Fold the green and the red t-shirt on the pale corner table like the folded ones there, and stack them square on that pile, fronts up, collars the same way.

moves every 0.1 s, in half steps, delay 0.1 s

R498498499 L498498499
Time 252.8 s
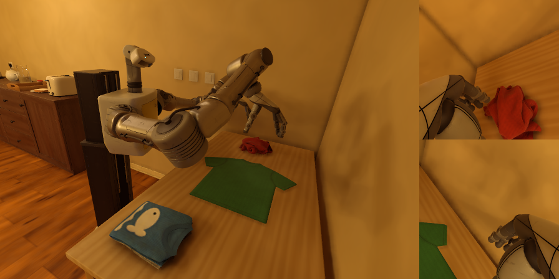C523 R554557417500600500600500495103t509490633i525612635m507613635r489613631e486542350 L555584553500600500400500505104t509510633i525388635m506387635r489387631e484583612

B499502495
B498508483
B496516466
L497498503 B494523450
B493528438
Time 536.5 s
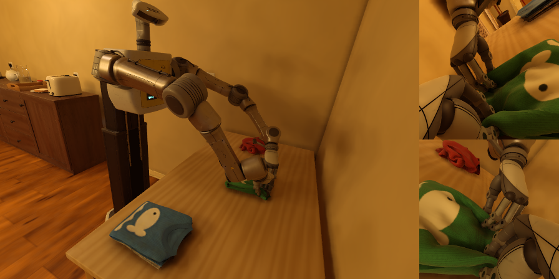C523 R567632423509599509569488571003t518544632i524564634m507564634r489561632e484525391 L580632449498599487514513598002t518454632i524436635m507436634r489441632e545547545

Rt502523489r500499500 Lt502478489i498517493r500501500
Rt502523489i498484494 Lt502477489
Rt502523489 Lt502477489
Rt502523489 Lt502477489
Rt502524489m499492497 Lt502477489
Rt502524489 Lt502477489
Rt502524489i499484494 Lt502477489
Rt502524489r500499500 Lt502477489
R497496503499500498500t502524489 L496492499499500498500t502477489
R495488504497500497500t502524489 L494484502498500494500t502477489
R493478504496500493500t502524489m500491497 L492474502495500491500t502477489
R491468505495500489500t502524489r500499499 L493466504495500489500t502477489
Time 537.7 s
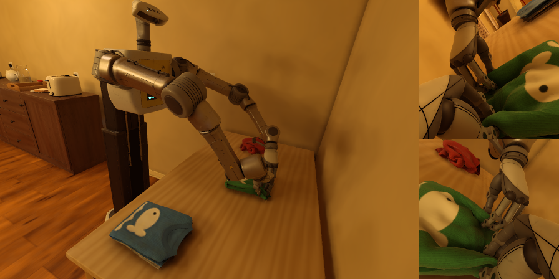C523 R567630424511599507569487572003t518544632i525563635m506564635r489560632e482524389 L579629450502599486515514598002t518454632i524436635m507436635r489441632e546545548

R488462503494500487500t502524489 L490462503495500489500t502477490
R490460503494500487500t502525489r500498499 L492460502494500487500t502477490
R490462503494500487500t502525489i497484494 L490462503494500487500t502477489m499508497
R491466505494500487500t502525489 L491464505493500489500t502477489i498518493m499509497r500501500
R491468505497500488500t502525488i498483493r500499500 L493468504493500489500t502477489
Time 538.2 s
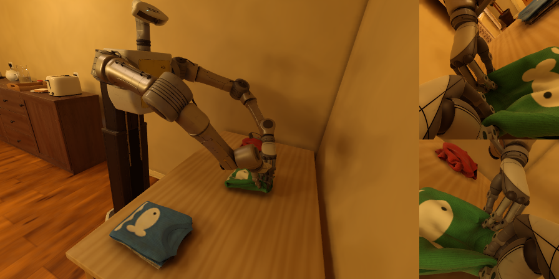C523 R565621424522598501567484572003t518544633i524564635m506563635r489559631e471526377 L578620450512597481516517597001t518454632i524436635m506436635r489441632e548539556

R493472504497500490500t503525488i498482493m500491496r500499500 L495472504495500491500t502477489i498519493m500509496
R494480502498500492500t503525488 L494480502498500494500t502477489m500509496
Rt503525488 L496490501t502477489r500501500
Rt503525488 Lt502476489m500510496
Rt503525488 Lt502476489
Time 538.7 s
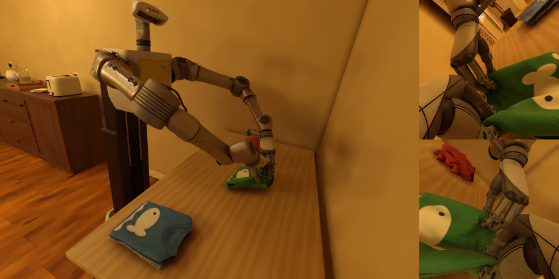C523 R565617424527596500566481573003t518544633i524564635m507563635r488559631e467529373 L577616450516596479517518597001t518454632i526437636m506436635r489442632e548536558

Rt503525488 Lt502476489
Rt503525488 Lt502475488i496519492r500501500
Rt503525488 Lt502475488
R497496503t503525488 Lt502475488
Rt503525488 Lt502475488
Rt503525488 Lt502475488
Rt503525488 Lt502475488
Rt503525488 Lt502475488
Rt503525488 Lt502475488
Rt503525488 Lt502475488
Rt503525488 Lt502475488
Rt503525488 Lt502475488
Rt503525488 Lt502475488
Rt503525488 Lt502475488
Rt503525488 Lt502475488
Rt503525488 Lt502475488
Rt503525488 Lt502475488
Rt503525488 Lt502475488
Rt503525488 Lt502475488
Rt503525488 Lt502475488
Rt503525488 Lt502475488
Rt503525488 Lt502475488
Rt503525488 Lt502475488
Rt503525488 Lt502475488
Rt503525488 Lt502475488
Rt503525488 Lt502475488
Rt503525488 Lt502475488
Rt503525488 Lt502475488
Rt503525488 Lt502475488
Rt503525488 Lt502475488
Rt503525488 Lt502475488
Rt503525488 Lt502475488
Rt503525488 Lt502475488
Rt503525488 Lt502475488
Rt503525488 Lt502475488
Rt503525488 Lt502475488
Rt503525488 Lt502475488
Rt503525488 Lt502475488
Rt503525488 Lt502475488
Rt503525488 Lt502475488
Rt503525488 Lt502475488
Rt503525488 Lt502475488
Rt503525488 Lt502475488
Rt503525488 Lt502475488
Rt503525488 Lt502475488
Rt503525488 Lt502475488
Rt503525488 Lt502475488
Rt503525488 Lt502475488
Rt503525488 Lt502475488
Rt503525488 Lt502475488
Rt503525488 Lt502475488
Rt503525488 Lt502475488
Rt503525488 Lt502475488
Rt503525488 Lt502475488
R496494501t503525488 L496492501498500499500t502475488
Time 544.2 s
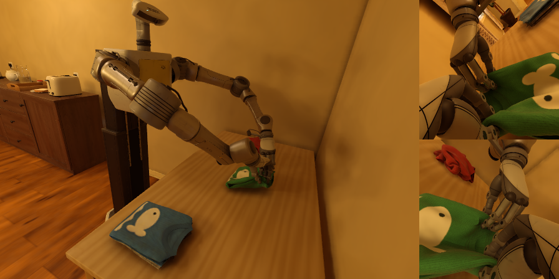C523 R565617425527596500566481573003t518544633i524564635m507563635r488559631e467529373 L577616450516596479517518597001t518454632i524436636m507437636r489443632e548536558

R492480502496500495500t503525488 L494478502496500493500t502475488
R489466505495500489500t503525488 L491466505495500489500t502475488
R485460506494500487500t503525488 L487458504494500487500t502475488
R485460506494500487500t503525488 L483460507494500487500t502475488
R485462506494500487500t503525488 L483460507494500487500t502475488
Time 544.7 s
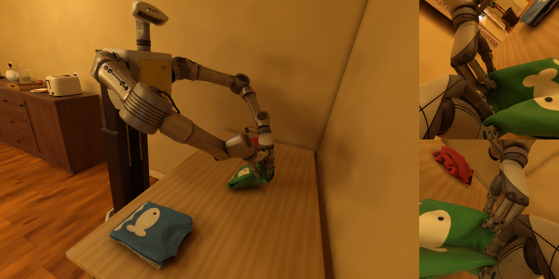C523 R563609426535594496565479573003t518544633i524564635m507563635r488559631e460532368 L576609451525594475519521596001t518454632i524436636m507437636r489443632e549531563

R483464507494500487500t503525488 L486462508495500489500t502475488
R483462507494500487500t503525488 L483464507495500489500t502475488
R481464507495500489500t503525488 L481464507493500489500t502475488
R482464509495500489500t503525488 L479464508492500488500t502475488
R480466510494500487500t503525488 L480464510495500489500t502475488
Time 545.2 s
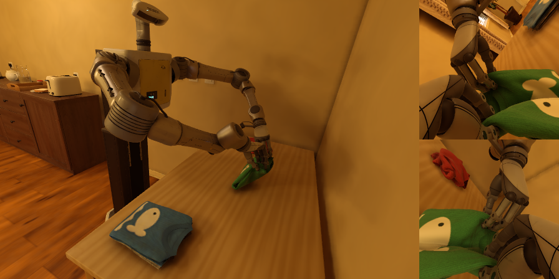C523 R560600427544589491563477574003t518544633i524564635m507563635r488559631e453536364 L572600453535589470521524595001t518454632i524436636m507437636r489443632e549524569

R477466508495498489500t503525488 L477464508495500491500t502475488
R474466505496498493500t503525488 L474464505498500492500t502476488
R471462502496500493500t503525488 L471464500498500492500t502476488
R465464499498500492500t503525488 L466464497496502493500t502476488
R461466494498500492500t503525488 L461464494496502493500t502476488
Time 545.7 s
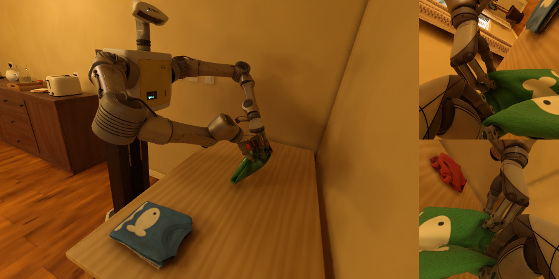C523 R553591428551585487560475576003t518544632i524564636m507563635r488559631e446536361 L566591454541585467523526594001t518454632i524436636m507437636r489443632e549513570

R461466494498500492500t503525488 L459466493498500492500t502476488
R458470491496500493500t503525488 L456468491498500492500t502476488e501452475
R456474489496500495500t503525488 L456474489496500495500t502476488e501458475
R455478487496500495500t503525488 L455478487496500495500t502476488e502466468
R455482487496500495500t503525488 L455482486498500494500t502476488e502474470
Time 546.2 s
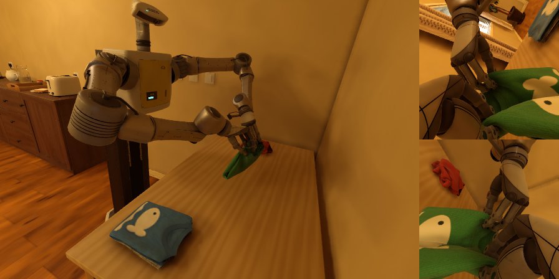C523 R543584426556581485559473576003t518544632i524564636m507563635r488559631e436534356 L556583451546581464524527593001t518454632i524436636m507437636r489443632e549501565

R454490484499500496500t503525488 L452488484499500496500t502476488e502480462
R453492480499498498500t503525488 L451492480t502476488e502482456
R451492474t503525488 L449490475500498500500t502476488e502482448
R448494469t503525488 L446492469t502476488e501486444
R444494462t503525488 L442492464t502476488e499486436
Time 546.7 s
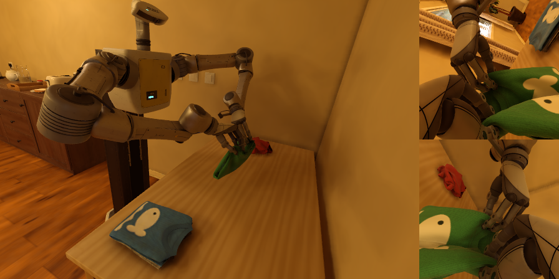C523 R531582420558580485558473577003t518544632i524564636m507563635r488559631e423532352 L544581445548580464524527593001t518454632i524436636m507437636r489443632e549495554

R443494458500498500500t503525488 L439494459t502476488e496488426
R440494454t503525488 L438494455499498498500t502476488
R436496449t503525488 L435494452t502476488
R433496446t503525488 L431494446t502476488e488496410
R433496444500498500500t503525488 L430494442t502476488e483496407
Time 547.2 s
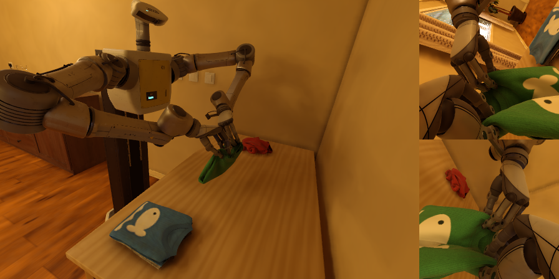C523 R515581407558580485557473578003t518544632i524564636m507563635r488559631e401525349 L527580433548580465523527593001t518454632i524436636m507437636r489443632e547493533

R432496440t503525488 L428496441t502476488e478498404
R438498447t503525488 L436498447500498500500t502476488e477502415
R462498469t503525488 L460498469t502476488e486502450
Rt503525488 Lt502476488e496504485
Rt503525488 Lt502476488
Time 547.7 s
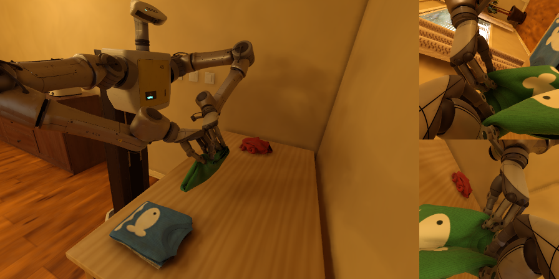C523 R503580396559580486556472578003t518544632i524564636m507563635r488559631e385519350 L515580422549580466522527594001t518454632i524436636m507437636r489443632e542492517

Rt503525488 Lt502476488
R499498502t503525488 Lt502476488
Rt503525488 L496496501t502476488
Rt503525488 Lt502476488
Rt503525488 Lt502476488
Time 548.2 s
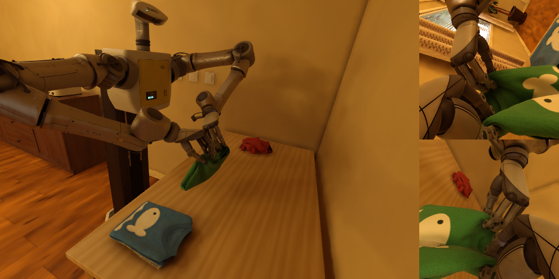C523 R503580397558580486556473578003t518544632i524564636m507563635r488559631e385519350 L515580423549580465522527594001t518454632i524436636m507437636r489443632e542492517

Rt503525488 Lt502476488
Rt503525488 Lt502476488
Rt503525488 Lt502476488
Rt503525488 Lt502476488
Rt503525488 Lt502476488
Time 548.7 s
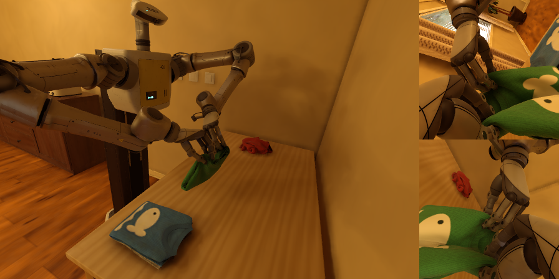C523 R503580397558580486556473578003t518544632i524564636m507563635r488559631e385519350 L515580423549580465522527594001t518454632i524436636m507437636r489443632e542492517

Rt503525488 Lt502476488
Rt503525488 Lt502476488
Rt503525488 Lt502476488
Rt503525488 Lt502476488
Rt503525488 Lt502476488
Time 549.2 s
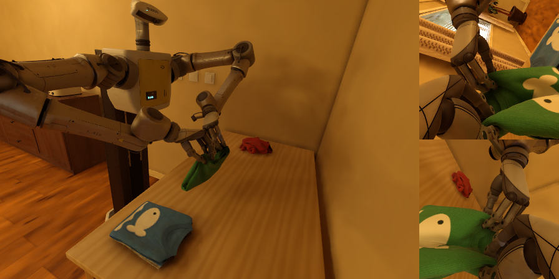C523 R503580397558580486556473578003t518544632i524564636m507563635r488559631e385519350 L515580423549580465522527594001t518454632i524436636m507437636r489443632e542492517

Rt503525488 Lt502476488
R493498498t503525488 L493498498t502476488
R485498490t503525488 L485498490t502476488
R476498482500498500500t503525488 L476498482t502476488
R473498476t503525488 L471498479t502476488e486502464
R470498473t503525488 L468498474498498501500t502476488e482500457
R464498468t503525488 L462498469t502476488
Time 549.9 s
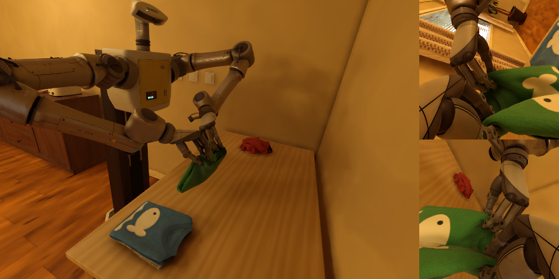C523 R499580393558580487556473579003t518544632i524564636m507563635r488559631e379517351 L511580419549580465522527594001t518454632i524436636m507437636r489443632e539492510

R458500462t503525488 L456498462t502476488
R453500457t503525488 L451498458t502476488
R447500450500498500500t503525488 L445500451t502476488e464504435
R443500445t503525488 L442500448t502476488e456506431
R441502444t503525488 L440500446499498498500t502476488e452506430
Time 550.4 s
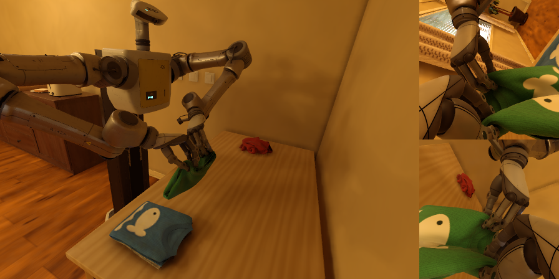C523 R487580381559580487555473579003t518544632i524564636m507563635r488559631e365512356 L498580407548580465521527594001t518454632i524436636m507437636r489443632e531493494

R441502444t503525488 L439500444t502476488e453510436
R441502444t503525488 L441500446t502476488e452512440
R441502446498498501500t503525488 L442500448t502476488e449514442
R445504451t503525488 L445502453t502476488e453514449
R448504456t503525488 L448504456498498501500t502476488e454518453
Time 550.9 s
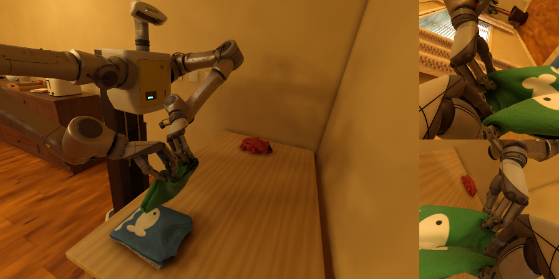C523 R472581366559580488554473580003t518544632i524564636m507563635r488559631e355505361 L483581393550580466521527594001t518454632i524436636m507437636r489443632e518496479

R455504465t503525488 L457504464t502476488e461514463
R463502471t503525488 L463502473t502476488e474524474
R469504479t503525488 L470502481t502476488e487536483
R475504486501500502500t503525488 L475504486t502476488e492540488
R476508490t503525488 L478510489501500502500t502476488e493538489
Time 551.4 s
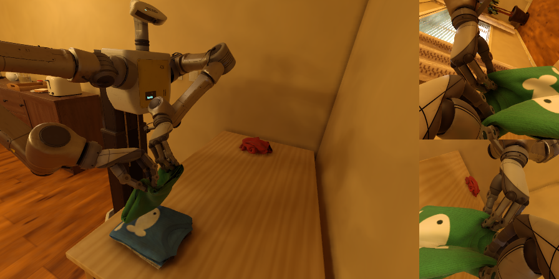C523 R463583358559580488554473580003t518544632i524564636m507563635r488559631e350505364 L474583384550580467519527594001t518454632i524436636m507437636r489443632e512502473

R476510490t503525488 L479512491t502476488e496536493
R479510491t503525488 L479512491t502476488e493538491
R481514493t503525488 L479514491t502476488e493540491
R484514496501500502500t503525488 L484514494t502476488e494540493
R484516496t503525488 L486516495499502502500t502476488e497538497
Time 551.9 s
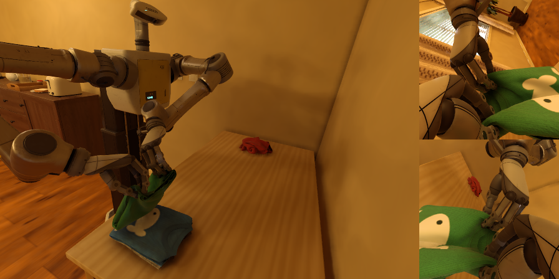C523 R458587355558581488554473580003t518544632i524564636m507563635r488559631e349506365 L468586381549581467519527594001t518454632i524436636m507437636r489443632e510511471

R489516497t503525488 L489518499t502476488e497538497
R491516498t503525488 L494518500t502476488e501538502
R498516501501500504500t503525488 L498516501501500502500t502476488e503542503
R504516501502500506500t503525488 L506516498502500506500t502476488e509540510
R512514499502500508500t503525488 L513518496502500508500t502476488e515546517
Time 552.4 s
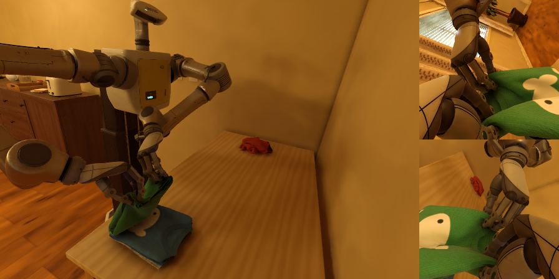C523 R456592354556582489555473579003t518544632i524564636m507563635r488559631e351508364 L466591380547582467519527594001t518454632i524436636m507437636r489443632e512521473

R517514495502500508500t503525488 L521518494502500508500t502476488e515550519
R523518492503500510500t503525488 L523520494502500508500t502476488e517558522
R525518491502500508500t503525488 L525518493502500508500t502476488e514544519
R523520494502500508500t503525488 L525520493502500508500t502476488e508530512
R521520494504500507500t503525488 L525520493502500508500t502476488e504518507
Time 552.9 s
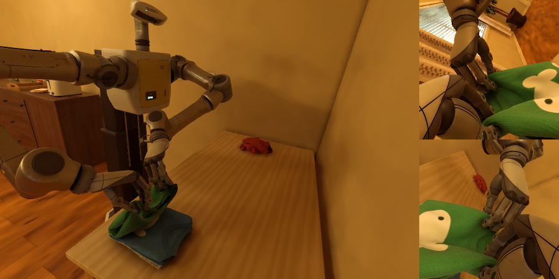C523 R461598351550586491557475579003t518544632i524564636m507563635r488559631e357513359 L472597378542586469517526595001t518454632i524436636m507437636r489443632e516532477

R521520494505500509500t503525488 L521522494505500509500t502476488e505518509
R521522494503500512500t503525488 L521524494505500511500t502476488e505518509
R519524495504500513500t503525488 L519524495504500513500t502476488e505518509
R517524495506500515500t503525488 L519524495504500515500t502476488
R517524495506500515500t503525488 L517526495504500515500t502475488
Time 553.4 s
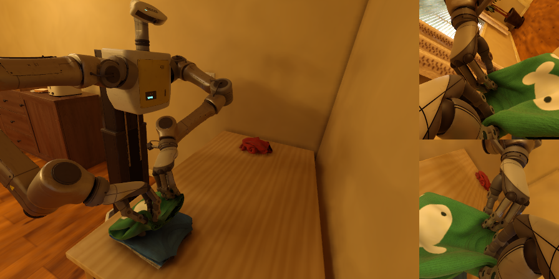C523 R467604349542591495559478578003t518544632i524564636m507563635r488559631e365520356 L478604376533590473515523596001t518454632i524436636m507437636r489443632e518536480

R517526493506500513500t503525488 L517526495506500513500t502475488
R517528495506500513500t503525488 L517528495506500513500t502475488
R515528496504500513500t503525488 L517528495506500513500t502475488
R512520499503500510500t503525488 L512520497503500510500t502475488
Rt503525488r500499500 L504508501t502475488
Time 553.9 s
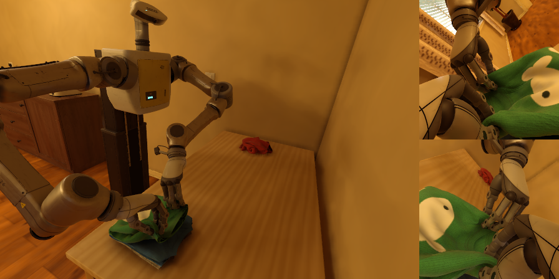C523 R471612347531595499561481577003t518544632i524564636m507563635r488559631e373527353 L482612374522595478512519597001t518454632i524436636m507437636r489443632e518540482

Rt503525488 Lt502475488
Rt503525488 Lt502475488
Rt503525488 Lt503475488
Rt503525488 Lt503475488
Rt503525488 Lt502475488
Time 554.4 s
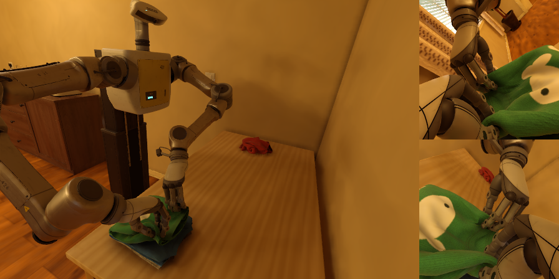C523 R471613347530595500561481577003t518544632i524564636m507563635r488558632e373527353 L482612374521595478512520597001t518454632i524437636m507437636r489443632e518540482

R501498502t503525488 L502498506t502475488
Rt503525488 L502498506t503475488
Rt503525488 Lt503475488
Rt503525488 Lt503475488
Rt503525488 Lt502475488
Rt503525488 L499498502t502475488
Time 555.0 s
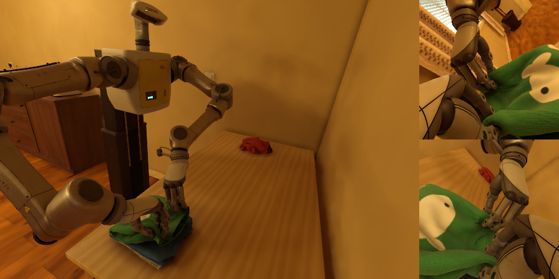C523 R471613347530595500561481577003t518544632i524564636m507563635r488558632e373528353 L482612374521595478512520597001t518454633i524436636m507437636r489443632e518540482

Rt503525488 Lt503475488
Rt503525488 Lt503475488
Rt503525488 Lt503475488
Rt503525488 Lt503475488
Rt503525488 Lt503475488
Rt503525488 Lt503475488
Rt503525488 Lt503475488
Rt503525488 Lt503475488
Rt503525488 Lt503475488
Rt503525488 Lt503475488
Rt503525488 Lt503475488
Rt503525488 Lt503475488
Rt503525488 Lt503475488
Rt503525488 Lt503475488
Rt503525488 Lt503475488
Rt503525488 Lt503475488
Rt503525488 Lt503475488
Rt503525488 Lt503475488
Rt503525488 Lt503475488
Rt503525488 Lt503475488
Rt503525488 Lt503475488
Rt503525488 Lt503475488
Rt503525488 Lt503475488
Rt503525488 Lt503475488
Rt503525488 Lt503475488
Rt503525488 Lt503475488
Rt503525488 Lt503475488
Rt503525488 Lt503475488
Rt503525488 Lt503475488
Rt503525488 Lt503475488
Rt503525488 Lt503475488
Rt503525488 Lt503475488
Rt503525488 Lt503475488
Rt503525488 Lt503475488
Rt503525488 Lt503475488
Rt503525488 Lt503475488
Rt503525488 Lt503475488
Rt503525488 Lt503475488
Rt503525488 Lt503475488
Rt503525488 Lt503475488
Rt503525488 Lt503475488
Rt503525488 Lt503475488
Rt503525488 Lt503475488
Rt503525488 Lt503475488
Rt503525488 Lt503475488
Rt503525488 Lt503475488
Rt503525488 Lt503475488
Rt503525488 Lt503475488
Rt503525488 Lt503475488
Rt503525488 Lt503475488
Rt503525488 Lt503475488
Rt503525488 Lt503475488
Rt503525488 Lt503475488
Rt503525488 Lt503475488
Rt503525488 Lt503475488
Rt503525488 Lt503475488
Rt503525488 Lt503475488
Rt503525488 Lt503475488
Rt503525488 Lt503475488
Rt503525488 Lt503475488
Rt503525488 Lt503475488
Rt503525488 Lt503475488
Rt503525488 Lt503475488
R504506501501500504500t503525488 L504508501502500506500t503475488
R508518500503500510500t503525488 L508518498505500509500t503475488
R512524497506500513500t503525488 L512526497506500513500t503475488
R512526497506500515500t503525488 L512526497506500513500t503475488
R510522497504500515500t503525488 L510524497506500513500t503475488e492516502
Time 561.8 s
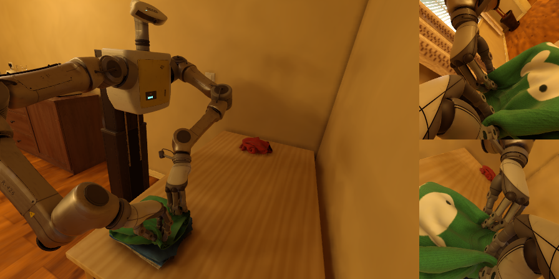C523 R473617346524597503563483576003t518544633i524564635m507563635r488558632e379532352 L484617373515597481511517598001t518454633i524437636m507437636r489443632e517542482

R508520500504500513500t503525488 L508520498504500513500t503475488e492518502
R506518500503500512500t503525488 L506518500503500512500t503475488e491518498
R506518500505500509500t503525488 L504518501503500510500t503475488
R506518498502500508500t503526488 L504518499502498508500t503475488
R504520499502500508500t503526488 L504518499502500508500t503475488
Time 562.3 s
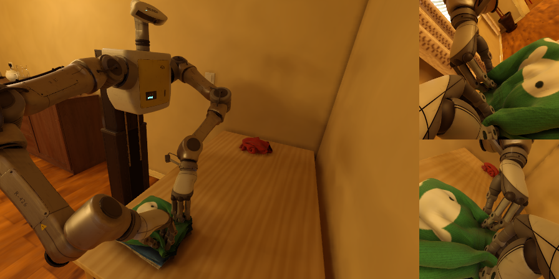C523 R474622346514599507564486575003t518544633i524563635m507563635r488558632e386535351 L485622372505599485509515598001t518454633i524437636m507437635r489443632e516545483

R504526499502500508500t503526488 L506520498504500507500t503475488
R504530499502500508500t503526488 L506526498506500507500t503475488e488508493
R502530499t503526488 L502526499505500505500t503475488
R497530503499500504500t503526488 L497526503503500503500t503475488
Rt503526488 Lt503475488
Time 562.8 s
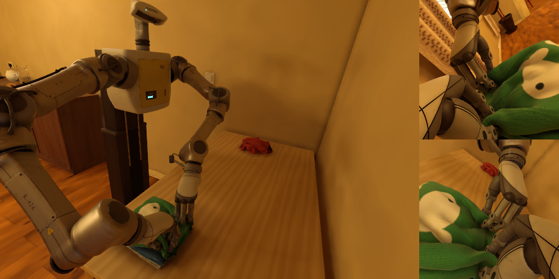C523 R477622345510599509565487575003t518544633i523563635m507563635r488558632e390537351 L488622372499599486508514599001t518454633i524437635m506438635r489443632e516545482

Rt503526488 Lt503475488
Rt503526488 Lt503475488
Rt503526488 Lt503475488
Rt503526488 Lt503475488
Rt503526488 Lt503475488
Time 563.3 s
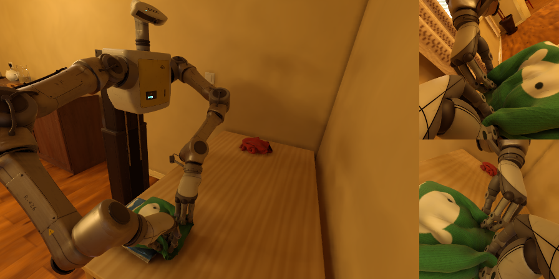C523 R476623345509599509565487575003t518544633i523563635m507563635r488558632e391538351 L487623372499599486508514599000t518454633i524437635m507438635r489443632e515546482

R491516505499498502500t503526488 Lt503475488
Rt503526488 L495498505t503475488
Rt503526488 Lt503475488
Rt503526488 Lt503475488
Rt503526488 Lt503475488
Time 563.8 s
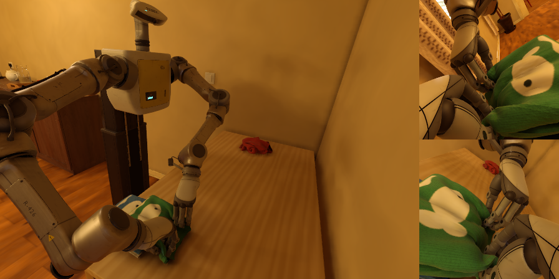C523 R475626345508599509565488575003t518544633i524563635m507563635r488558632e390538351 L486626372499599487509513599000t518454633i524437635m507439635r489443632e515547482

Rt503526488 Lt503475488
R499498502t503526488m499490496 Lt503475488
Rt503526488 Lt503475488
Rt503526488 Lt503475488
R499494504t503526488r500499500 L499494504t503475488
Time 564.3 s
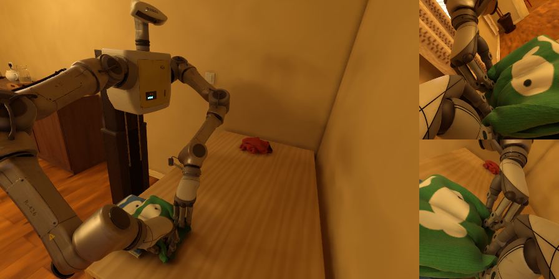C523 R475626345508599509565488575003t517544633i524563635m507563635r488558632e390538351 L486626372499599487509513599000t518454633i524437635m507439635r489443632e515547482

R499490502t503527488 L499490502t503475488
R501484502t503527488 L499484502t503475488
R501482502t503527488i499482493 L501482502t503475488
R499480502t503527488 L501482504t503475488
R499482502t503527487 L501484504t503475488
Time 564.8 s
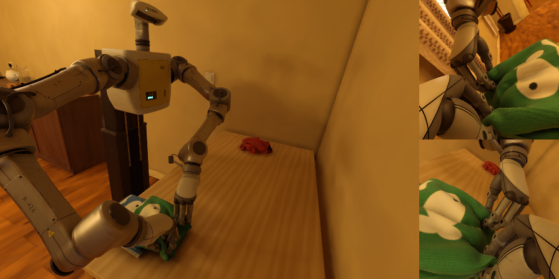C523 R475623345508599509565488575003t517544633i526563635m507563636r488558632e390536351 L487622372499599487509513599000t518454633i524437635m507439635r489443632e516545482

Rt503527487i496482493m499489496r500499500 L499490502t503475488
Rt503528487 Lt503475488
Rt503528487m499489495 L497498503t503475488
Rt503528487r500499500 Lt503475488
Rt503529486i498481492 Lt503475488
Rt503529486 Lt503475488
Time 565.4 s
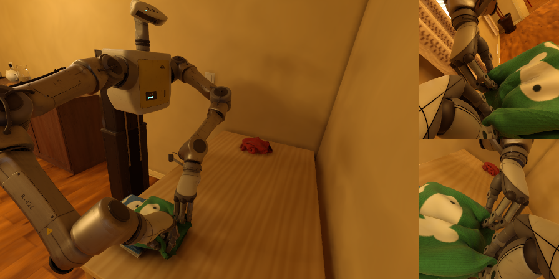C523 R475622345508599509565488575003t517543634i524563636m506562636r488556632e389535351 L486621372499599487509513599000t518454633i524437635m507439635r489443632e517544482

Rt503529486 Lt503475488
Rt503529486 Lt503475488
R499496502t503529486 L499496502t503475488
R497484503498500492500t503529486 L497486505498500494500t503475488
R493470506494500485500t503529486 L493472506496500487500t503475488
R488462508493500481500t503528486 L488464508493500481500t503475488
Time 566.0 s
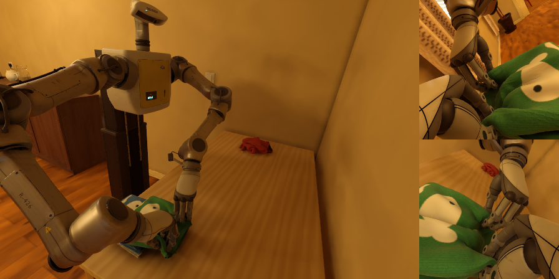C523 R475619345512599507564487575003t517543634i526562636m506562636r488557632e386533351 L486619372503599486509514599000t518454633i524437635m507439635r489443632e517543483

R486460508493500481500t503528486 L486460508493500481500t503475488
R486462508493500483500t503528486 L486460508493500481500t503475488
R486460508493500483500t503528486 L486460508493500481500t503475488
R482460509493500481500t503528486 L482460509491500484500t503475488
R480458510493500481500t503528487 L480458512493500483500t503475488e500480494
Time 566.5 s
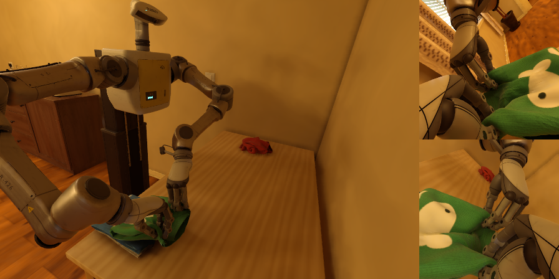C523 R472609347528596501562482577003t517543633i526562636m506562636r488557632e375525353 L483609373519596479511519598000t518454633i524437635m507439635r489443632e519542484

R478456512493500483500t503528487 L478456512493500483500t503475488e499474490
R477454513493500483500t503528487 L475456513493500483500t503475488
R473454514493500483500t503528487 L473456514493500483500t503475488
R471454514493500483500t503528487 L473456514494500485500t503475488
R478470512t503528487 L480468512497500488500t503475488
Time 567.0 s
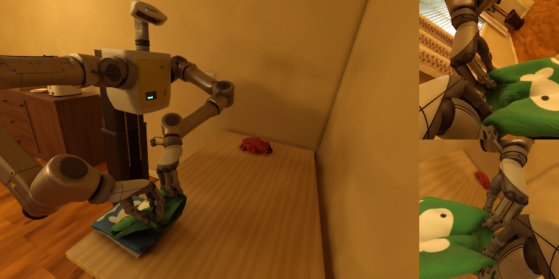C523 R467598349542591494559478578003t517543633i526562636m506562636r488557632e364514356 L478598376533591473514523596000t518454633i524437635m507439635r489443632e519536482

R491488507t503528487 L491486507t503475488
Rt503528487 Lt503475488
Rt503528487 Lt503475488
Rt503528487 Lt503475488
Rt503528487 Lt503475488
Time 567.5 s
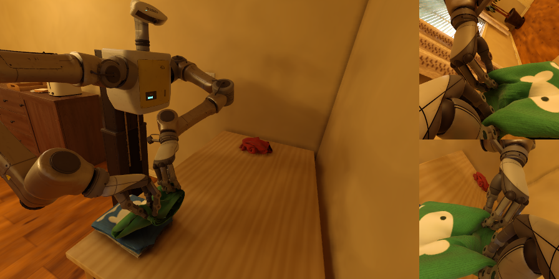C523 R466597349543590494559477578003t517543633i526562636m506562636r488557632e363512357 L477596376535590473515523596000t518454633i524437635m507439635r489443632e519535481

Rt503528487 Lt503475488
Rt503528487 Lt503475488
Rt503528487 Lt503475488
R499496502t503528487 Lt503475488
R489480507499500496500t503528487 L491482505498500499500t503475488
R478460510498500494500t503528487 L478462510496500495500t503475488
